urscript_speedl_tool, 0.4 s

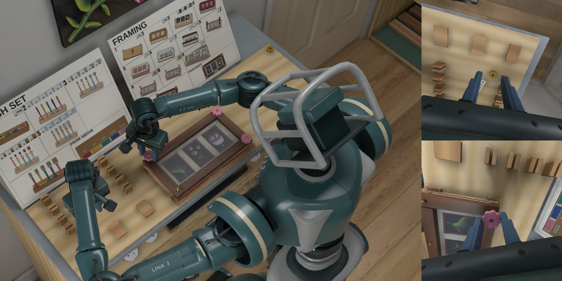R -132 1503 946, 1 100 1, -90 0 43, 31. L -270 1458 732, 0 100 0, -74 0 -67, 35. Base. Camera 1588, 3 83 55, 100 -3 0

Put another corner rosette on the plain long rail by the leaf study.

speedl(in_tool([0.005, 0.002, 0.006, 0.00, 0.00, 0.00]), a=5) # right
rq_move(210) # right
speedl(in_tool([0.000, 0.000, 0.000, 0.00, 0.00, 0.00]), a=5) # left
rq_move(174) # left
set_base([0.000, 0.000, 0.000])
